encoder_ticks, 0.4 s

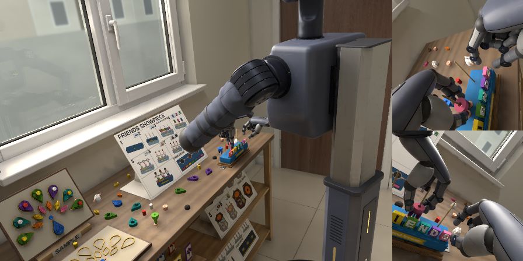R joints 23 55 -67 116 -25 -45 91, 491 -179 831, 43 16 -89, 89 12 45, 0, tips 16 45 123, 21 77 126, 6 36 72, -9 33 68, -20 34 62. L joints 48 13 -76 87 25 -58 44, 522 -81 817, 1 -6 -100, -84 54 -4, 18, tips 15 -30 124, 24 -64 125, 6 -62 125, -10 -41 60, -22 -40 55. Torso joints 735. Base. Camera -518 847 1443, 76 -54 -36, -60 -79 -10
2310,2675,1282,3370,1760,1532,3082,0,16,45,123,21,77,126,6,36,72,-9,33,68,-20,34,62,2592,2200,1184,3043,2336,1388,2548,18,15,-30,124,24,-64,125,6,-62,125,-10,-41,60,-22,-40,55,735,0,0,2048

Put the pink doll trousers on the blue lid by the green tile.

2311,2675,1282,3370,1760,1531,3081,26,15,18,125,17,76,126,7,43,75,-9,38,67,-21,37,61,2592,2200,1184,3042,2336,1388,2548,16,15,-30,125,24,-64,125,6,-62,125,-10,-41,60,-21,-41,54,735,0,0,2048
